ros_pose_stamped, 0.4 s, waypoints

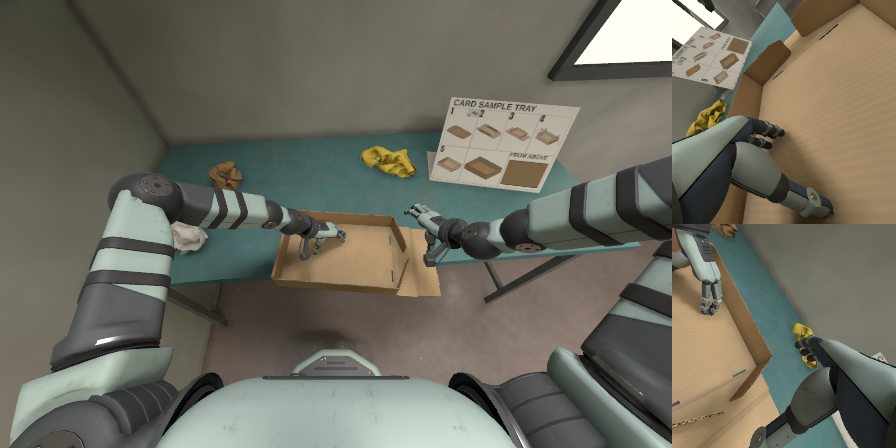R 445 -221 948, 13 4 -99, 95 28 13, 81, tips 12 -32 89, 18 110 90, 3 111 91, -11 111 88. L 497 22 811, 1 -2 -100, -43 90 -2, 81, tips 20 12 103, 18 -89 104, 5 -99 104, -10 -90 103. Base. Head 0 55. Camera 120 -2 1466, 58 0 -82, 0 -100 0
right_pose: {position: {x: 0.4446, y: -0.2214, z: 0.9482}, orientation: {x: 0.597, y: 0.799, z: 0.055, w: 0.038}}
right_gripper: {position: 0.0806}
right_thumb: {thumb_x: 0.0123, thumb_y: -0.0316, thumb_z: 0.0888}
right_index: {index_x: 0.0182, index_y: 0.1096, index_z: 0.0898}
right_middle: {middle_x: 0.0029, middle_y: 0.1111, middle_z: 0.0908}
right_ring: {ring_x: -0.0110, ring_y: 0.1106, ring_z: 0.0882}
left_pose: {position: {x: 0.4969, y: 0.0223, z: 0.8113}, orientation: {x: -0.220, y: 0.975, z: -0.009, w: 0.001}}
left_gripper: {position: 0.0806}
left_thumb: {thumb_x: 0.0197, thumb_y: 0.0121, thumb_z: 0.1027}
left_index: {index_x: 0.0182, index_y: -0.0887, index_z: 0.1041}
left_middle: {middle_x: 0.0046, middle_y: -0.0987, middle_z: 0.1038}
left_ring: {ring_x: -0.0102, ring_y: -0.0899, ring_z: 0.1025}
base: {forward: 0.0000, left: 0.0000, turn_left: 0.000}
head: {pan: 0.000, tilt: 0.959}

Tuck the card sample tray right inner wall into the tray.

right_pose: {position: {x: 0.4467, y: -0.2214, z: 0.9473}, orientation: {x: 0.597, y: 0.800, z: 0.054, w: 0.038}}
right_gripper: {position: 0.0804}
right_thumb: {thumb_x: 0.0127, thumb_y: -0.0325, thumb_z: 0.0882}
right_index: {index_x: 0.0182, index_y: 0.1097, index_z: 0.0897}
right_middle: {middle_x: 0.0030, middle_y: 0.1111, middle_z: 0.0907}
right_ring: {ring_x: -0.0109, ring_y: 0.1107, ring_z: 0.0881}
left_pose: {position: {x: 0.5128, y: 0.0408, z: 0.7965}, orientation: {x: -0.237, y: 0.971, z: -0.002, w: 0.000}}
left_gripper: {position: 0.0760}
left_thumb: {thumb_x: 0.0130, thumb_y: -0.0042, thumb_z: 0.1067}
left_index: {index_x: 0.0169, index_y: -0.0826, index_z: 0.1062}
left_middle: {middle_x: 0.0033, middle_y: -0.0846, middle_z: 0.1064}
base: {forward: 0.0001, left: 0.0001, turn_left: 0.000}
